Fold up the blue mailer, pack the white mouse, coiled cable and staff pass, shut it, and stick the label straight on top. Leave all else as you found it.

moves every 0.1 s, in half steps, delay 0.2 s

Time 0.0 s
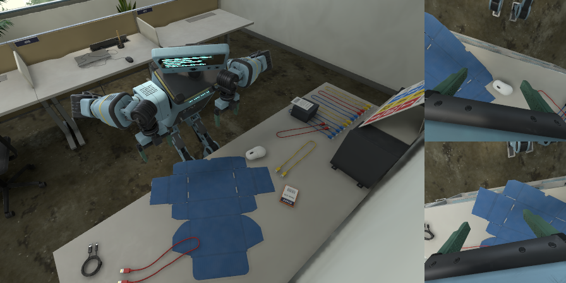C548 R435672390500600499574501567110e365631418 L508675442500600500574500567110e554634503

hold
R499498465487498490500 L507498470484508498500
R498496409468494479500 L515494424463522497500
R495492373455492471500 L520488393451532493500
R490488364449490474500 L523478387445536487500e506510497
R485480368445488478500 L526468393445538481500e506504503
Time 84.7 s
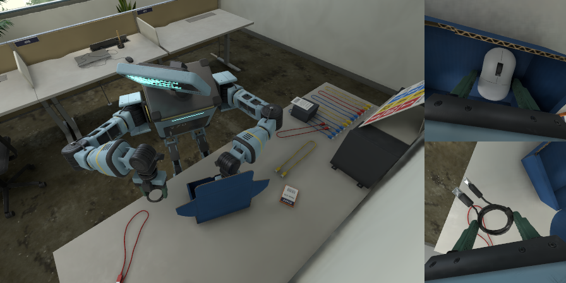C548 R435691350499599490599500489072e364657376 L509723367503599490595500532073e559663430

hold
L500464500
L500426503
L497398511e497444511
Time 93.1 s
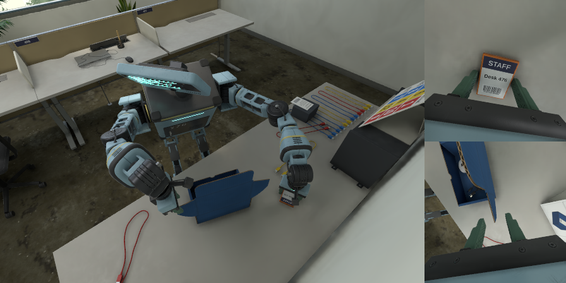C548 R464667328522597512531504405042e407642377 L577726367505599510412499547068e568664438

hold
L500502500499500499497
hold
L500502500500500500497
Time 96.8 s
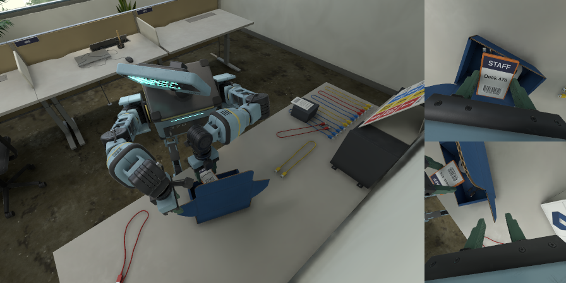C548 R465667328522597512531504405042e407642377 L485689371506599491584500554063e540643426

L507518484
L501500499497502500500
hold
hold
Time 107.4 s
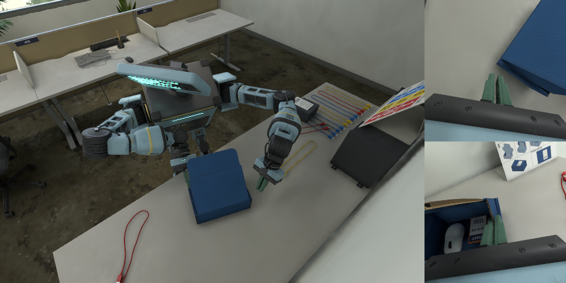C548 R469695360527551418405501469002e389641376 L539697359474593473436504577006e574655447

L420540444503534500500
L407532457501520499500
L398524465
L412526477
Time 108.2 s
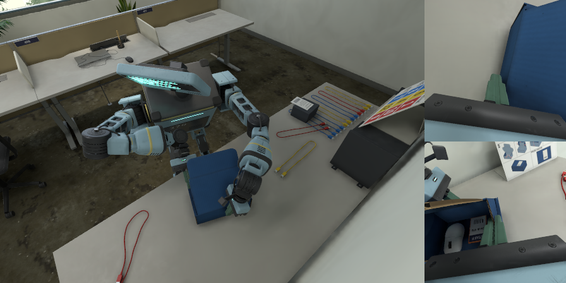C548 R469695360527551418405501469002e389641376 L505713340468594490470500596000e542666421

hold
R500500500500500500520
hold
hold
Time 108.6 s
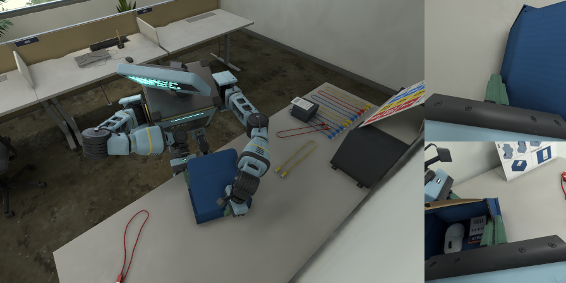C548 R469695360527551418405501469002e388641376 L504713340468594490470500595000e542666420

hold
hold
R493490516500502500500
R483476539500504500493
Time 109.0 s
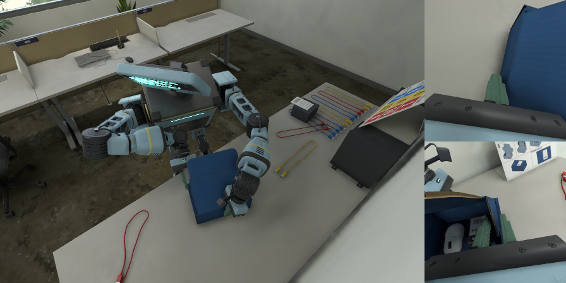C548 R469695360527551418405501469022e388641376 L504713340468594490470500595000e542666420

R463474539e480476511
R442482515501500501496e442486512
R439490498504488510500e407506508 L500506500
R453492498508470520500e395532508 L500512500
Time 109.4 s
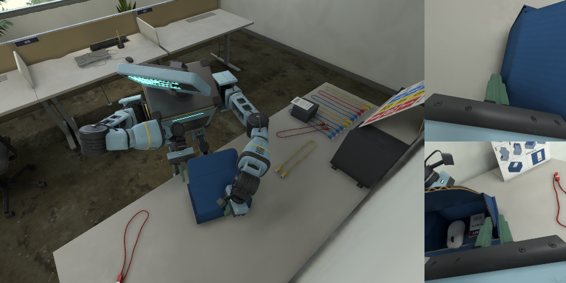C548 R464691366526551418404501471011e387638377 L505713340468594490470500595000e542666420

R470490504511456531500e397528515 L500516500
R477492508515444541500e405506532 L500520500
R483490511515438544497e421490539 L499520499
R484488513517438543500e440496531 L499518499
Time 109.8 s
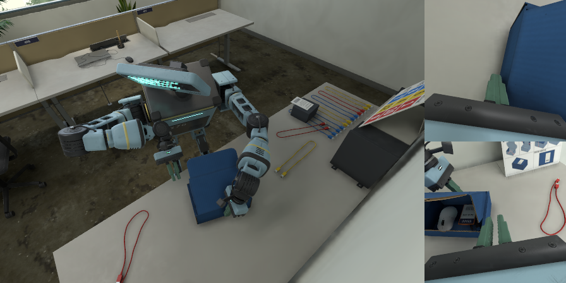C548 R454689367535561429415488448011e366642380 L505714340468594491470499595000e542667420

R486490514517438543500e463518511 L500520497
R489490514517436543500e487538490 L500522497
R491492517515430544500e510550473 L500522497
R493490518514426545494e527536470 L500522497
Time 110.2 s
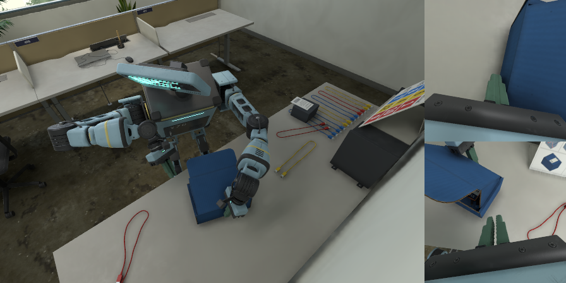C548 R451686370539580455454475415006e353642386 L504717341468594491470499595000e542668420

R498492521512424544500e541514473 L500524497
R506492523511422540500e550494479 L501526499
R515494524510426533500 L501522496
R528498526507430524500 L501516496
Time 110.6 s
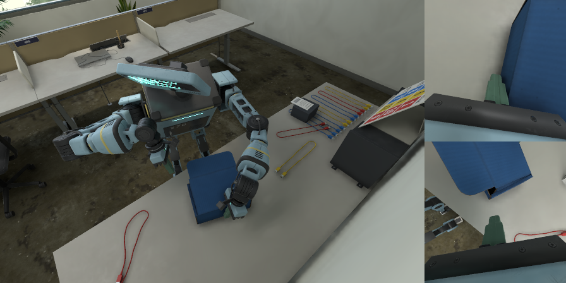C548 R450684374528594482512478403000e358649381 L504720341468594491470499595000e542670420

R545504529507428516500
R559506534507422510500
R569506539506418509500e589502482
R575506539506414509500e599502486
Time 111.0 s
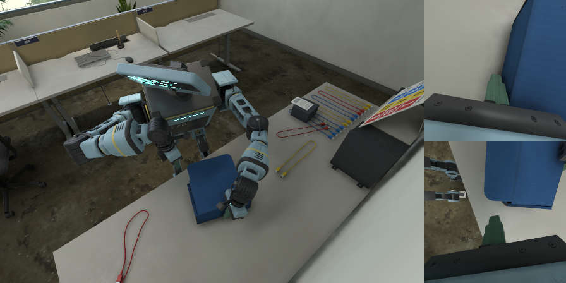C548 R457684380517598500564488424000e371648376 L504721341468594491470499595000e542670420

R575506539507412507500e605506492
R576508540507410507500e612510499
R573508540507410507500e613514506
R572506539507412507500e610494521
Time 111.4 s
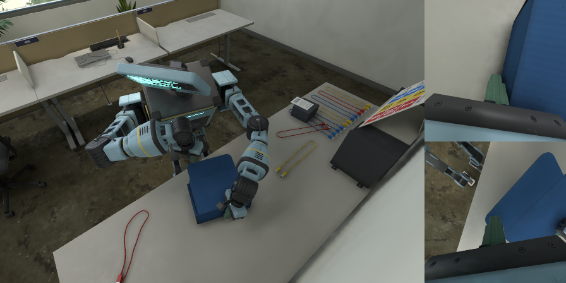C548 R473685389507599512597496477000e392649373 L504721341468594491470499595000e542670420

R551504526504438504500e572482522
R521502510501472501500e530484513
Re503494503
hold
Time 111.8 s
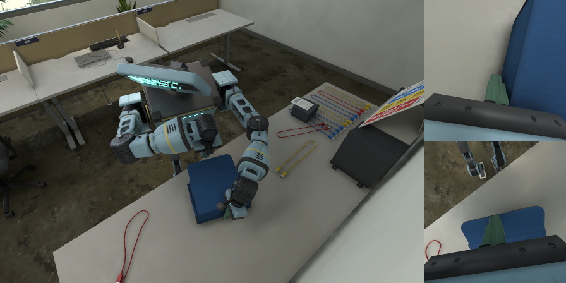C548 R486686396495598517596500529000e414648376 L504721341468594491470499595000e542670420

hold
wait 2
R503502497
hold
hold
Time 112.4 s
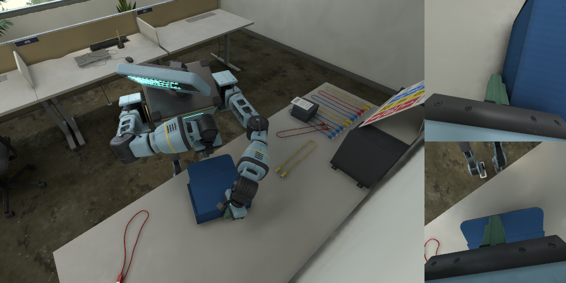C548 R485686395495598517595500530000e414648376 L504721341468594491470499595000e542670420

R499500499
hold
R500508500
R500530500
R500552500
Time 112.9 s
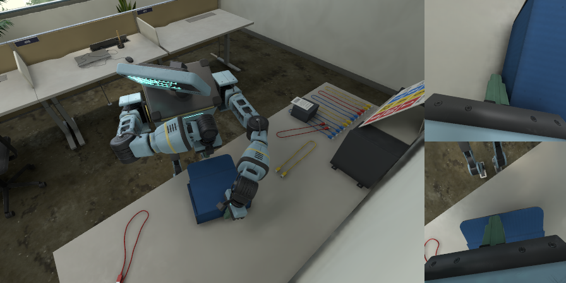C548 R485686395495598517595500530000e414648376 L504721341468594491470499595000e542670420

R499560501
R500562503
R499564504
R499564504
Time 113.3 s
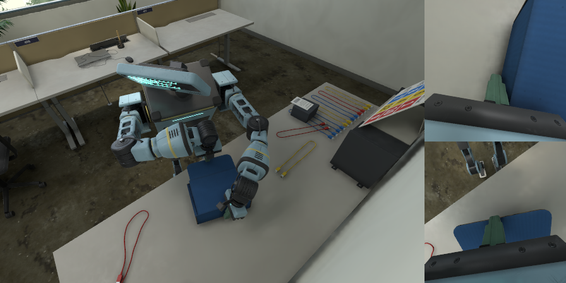C548 R485695396495598517595500530000e413653375 L504721341468594491470499595000e542671420

R497562508
R496556510
R497552508e496520496
R499544501
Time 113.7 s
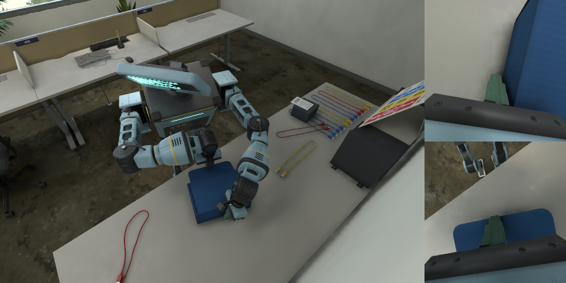C548 R485708396495599516595500530000e413660373 L504722340468594490470500595000e543671420

R503524492 L500502500
R504504484
R506492480
R507482476 L497498503
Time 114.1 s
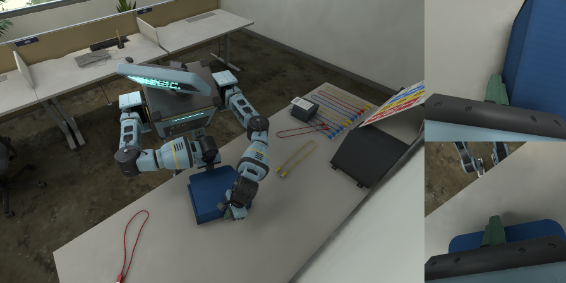C548 R485716397495598517595500530000e413663372 L505722340468594490470500595000e543671420

R510472473 L496494504
R512466469 L494488503
R512464466 L494486503
R512466463 L496486501
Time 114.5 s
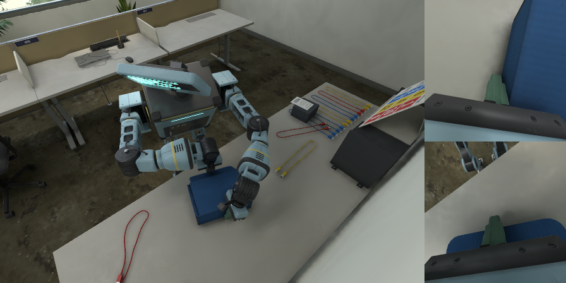C548 R486714394494598517595500530000e413663372 L505721340468594490470500595000e543671420

R513472462500500500500 L499486501
R513476462504500501500 L499488501
R512480463 L500488500499500501500
R512482466504502501500 L499488499
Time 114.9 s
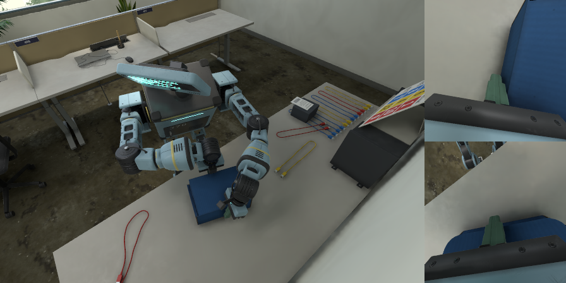C548 R488708388494598517595500530000e415660373 L505718340468594491470499595000e542669420

R510490468
R509496469
R504500476496502499500 L493508504
R503502483487504496500 L493518507
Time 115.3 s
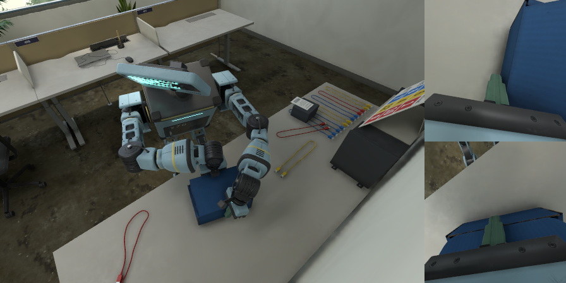C548 R490704381494598520595500531000e418659374 L505716340468594490470500595000e542668420

R501504487480504494500 L493524507
R501502487475502491500 L494530503
R503500486468502490500e482472501 L496536501
R502496484463502488500 L494538503
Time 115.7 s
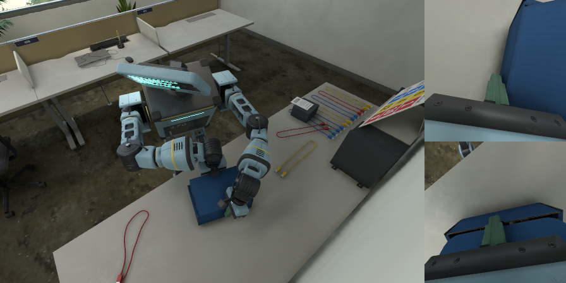C548 R491705380497599510595500531000e416658374 L505716340467594490470499595000e542668420

R502496484466502488500 L496538501
R501490490472502491500 L496536501
R496472504
R493454516497500500500
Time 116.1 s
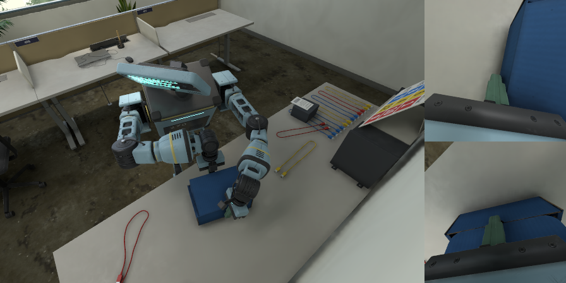C548 R491705380504599488595500530000e413653374 L505718340467594491470498595000e541669420

R496442513510500504500 L496530499
R503446494517500506500
R510464470521500507500
R514490460521500507500
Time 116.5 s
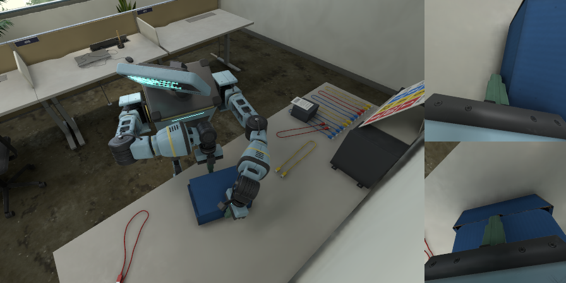C548 R490699382505598483595500530000e412649375 L505719341468594492470497595000e541670419

R512516466516500504500
R507536476507500501500
R504550482
R504552482
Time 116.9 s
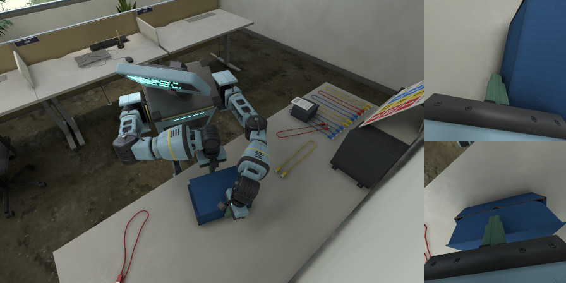C548 R491693377500600499595500530000e416650376 L505719341468594493470497595000e540670419

R504548479 L493522504
R506540477
R506532475e500510497
R507528473e496504499
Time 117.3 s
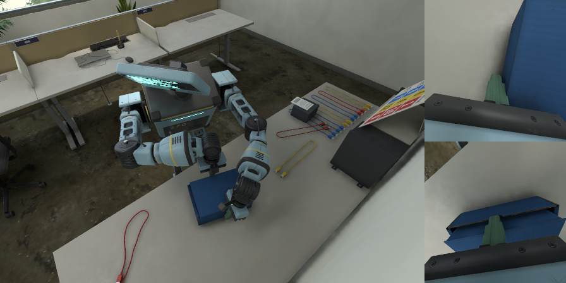C548 R491702378499600502595500531000e416655375 L505720339467594491470499595000e540670419

hold
hold
hold
R507514473
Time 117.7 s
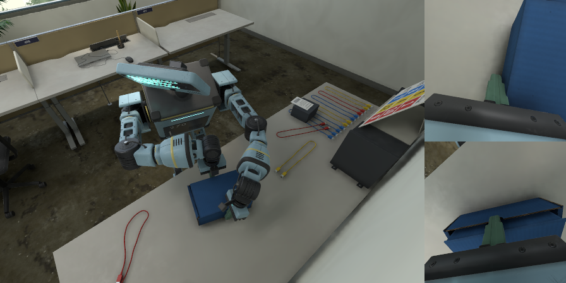C548 R491705379499600502595500531000e415656374 L505720339467594491469499595000e541670419

R504508482
R500500492
R499492501
R497484508494502497500
R496472516492502497500
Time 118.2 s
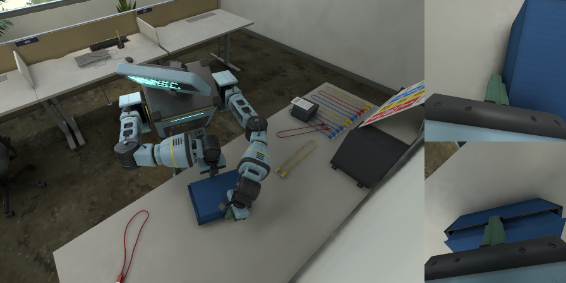C548 R491704379499600501595500531000e415655374 L505721340467594491470498595000e541671420

R494458520489500497500
R494446514492500497500
R499442504
R501450490501500501500
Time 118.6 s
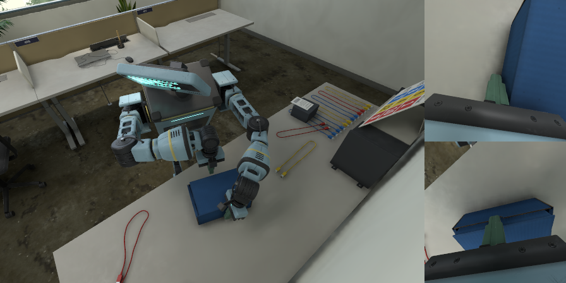C548 R490697383501600496595500530000e414651375 L505721340467594491470499595000e542671420

R509464477504500501500
R513482462507500501500
R513494456508500503500
R509502469
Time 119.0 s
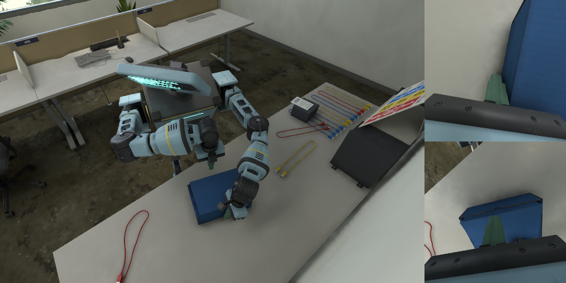C548 R491687380501600497595500530000e414647377 L505722341467594491470499595000e543671420

hold
hold
hold
hold
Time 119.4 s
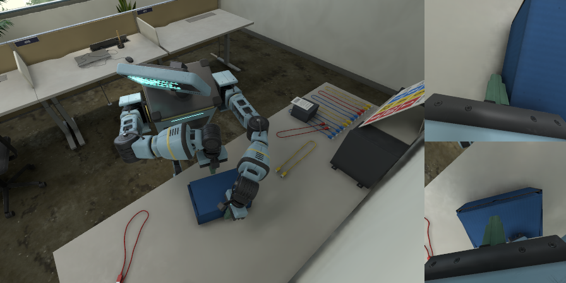C548 R492687374500600500595500530000e417648377 L505722341467594491470499595000e543671420

R501524499
R501546499500498500500
R501556499
R501552499500498500500
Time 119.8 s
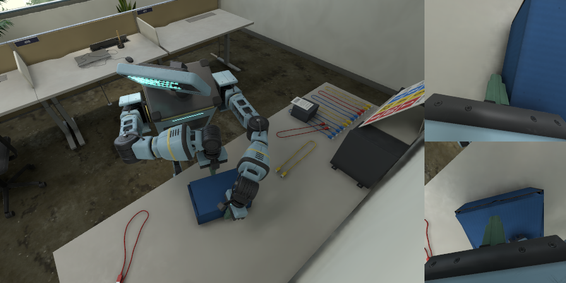C548 R492689374500600500595500530000e417649377 L505722341467594491470499595000e543671420

R501544499e497518494
R500536500e496512496
R501526499e497510497
R501522499e500512497
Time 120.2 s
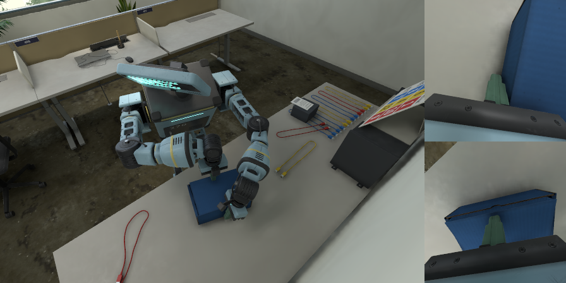C548 R492701374500600500595500531000e416654375 L505722340467594490470499595000e543671420

R500522500e500512497
R500520500e497510497
R500514500e496504499
hold
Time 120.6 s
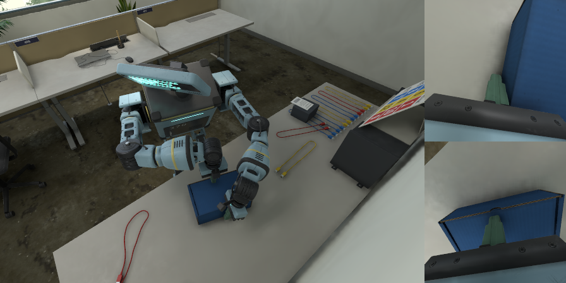C548 R493705374500600500595500531000e416656374 L504722340467594490470500595000e543671420

hold
R496474499501498501500 L507466493500498500500
R487444496500496500510 L516430490
R456446484497492497507 L524408493500498500500
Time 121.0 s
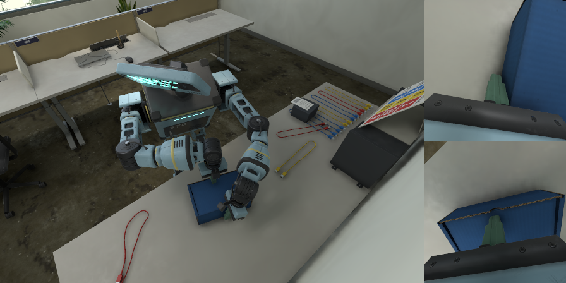C548 R493705374500600500595500531000e416656374 L504722340467594490470500595000e543671420

R420476473496486499508 L530410504500498500500
R393496460494480497500 L542414517499498499500
R387504457496478496505 L554426531497498497510
R390506460496478496500e383514495 L562450551497498494506
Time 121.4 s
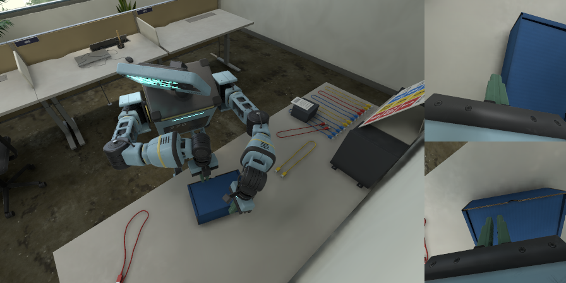C548 R480697370501600497592500539010e407652373 L510703340467594489469500595000e542663421

R396506463494480497505e390510505 L565476568494496491508
R393506463494480497500e391516512 L570490582493494490500
R387506460494478497506e388520520 L574492590493494490503
R384506457494478497500e387522530 L577492592492496489500e590490600
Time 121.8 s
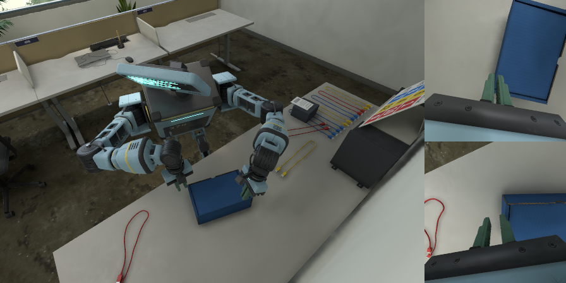C548 R457698361506600493585499553020e381655372 L524694352473595485466506594006e558657431

R383508458494478497505e391524537 L579496594492496489500e580494607
R391510461494478497500e404522542 L579494594492494489500
R403514464496480496500 L580494595492494489505
R429532474497486497500 L581494594492494489500
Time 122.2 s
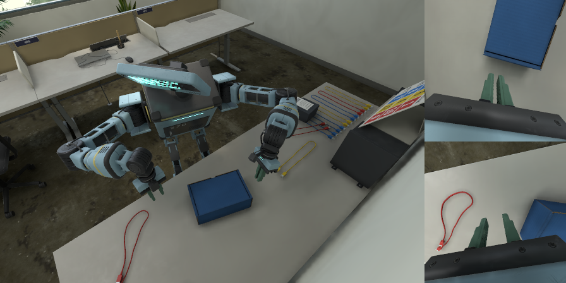C548 R432699352510599490575499566031e357660378 L540693372481595477463515592008e578655452

R458556486497492500500 L581494594492494489503
R482574493 L581494594492494489500
R494578497500498500497 L580492595492496489500e523518615
R500556500 L579492594493494487500e515522612
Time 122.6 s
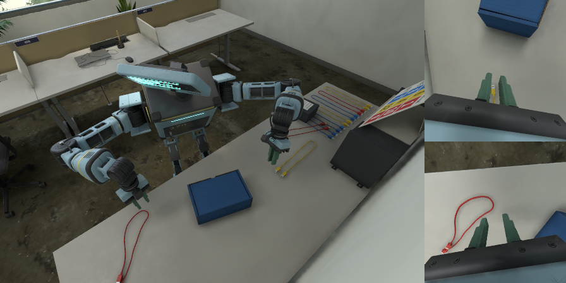C548 R418708348512599488568500573031e343666385 L558691392491595469461525588016e589658476

R500526500 L579492594493494487505e508530613
L580494595492494489500e498534609
L580494595492494489500
L580492595492494489500
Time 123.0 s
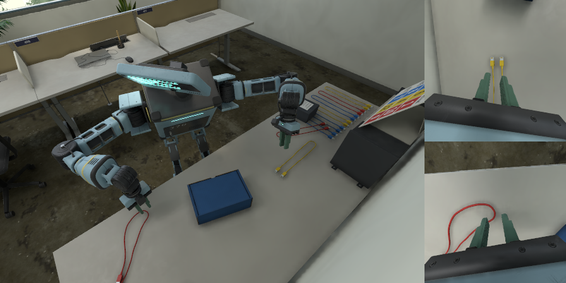C548 R418718347513599488568500573028e342670386 L575689412501593462460535585021e593663500

L579492594492494489505
L580492595492494489500
L580494595492494489503
L580492595493494487500
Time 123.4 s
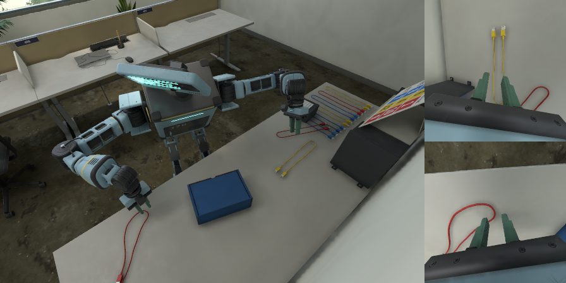C548 R418718347513598488568500573028e342670386 L590688430509590457459543581026e590672523

L580492595493494487500
L580492595492494489500
L579492594492494489505e460536553
L577492595492494489500e466532539
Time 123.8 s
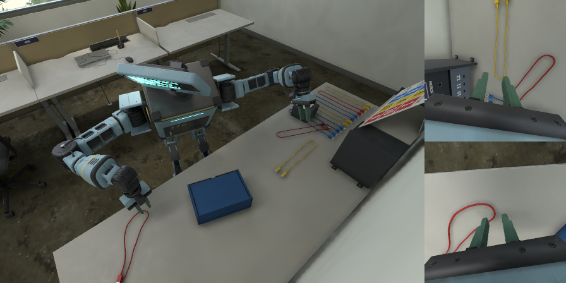C548 R418718347513598488568500573028e342670386 L610686453520585451461553575029e581680540

L579492594492494489500e467528535
L555494567494494491500e480518520
L522498528e491508508
hold
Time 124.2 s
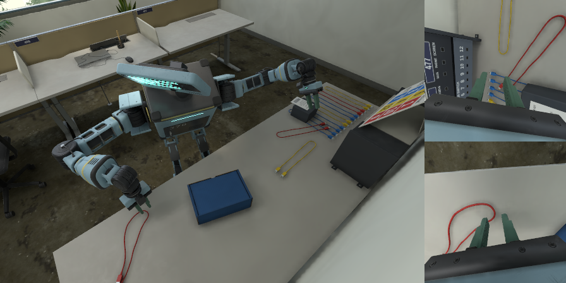C548 R418718347513598488568500573028e342670386 L626684472528579446462561570034e574686550

R500500500 L500500497
hold
hold
hold
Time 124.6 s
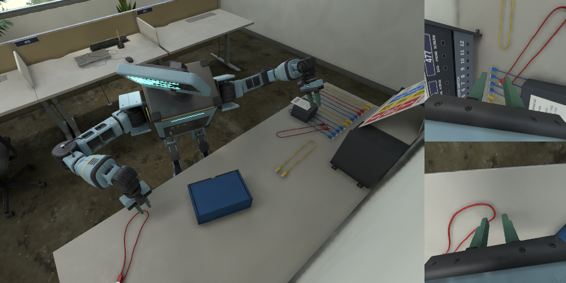C548 R418718347513599488568500573028e342670386 L627684474529579446462561569034e572687551

R500500503
hold
hold
R501516496500500500497
R503532492500500500497
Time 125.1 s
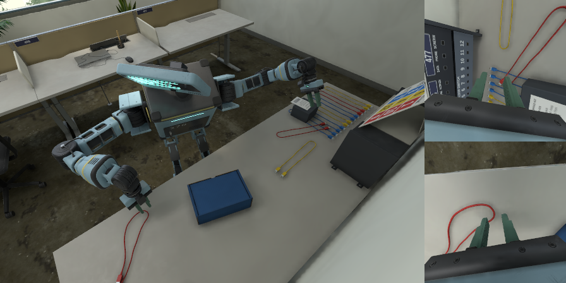C548 R418718348513599488568500573028e342670386 L627684474529579446462561569034e573687551

R501536493500500500497
R501528496500500500497
R501522499500500500497
R500518500
